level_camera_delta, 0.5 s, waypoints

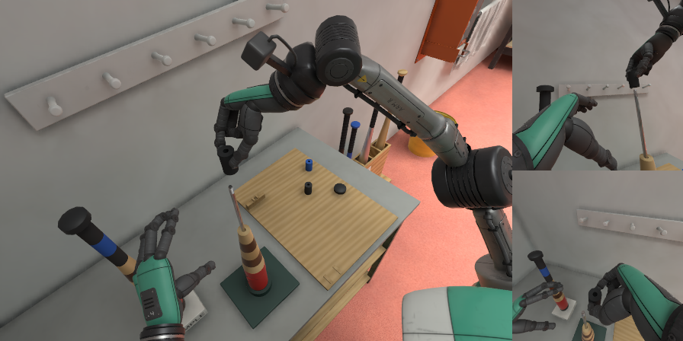R -81 311 315, -42 84 -35, -64 1 77, 11, tips 16 29 124, 16 64 125, 7 45 63, -10 43 56, -22 42 50. L -164 427 223, 21 44 87, 46 75 -48, 96, tips 15 12 123, 21 -106 124, 4 -106 125, -13 -107 122, -28 -104 102. Base. Camera 839, -9 75 66, 99 11 0

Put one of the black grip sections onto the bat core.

R499503470500500500489t502520494i503480493m500500500r500500500l500500500 L500500500i500500500m500500500 B500500500
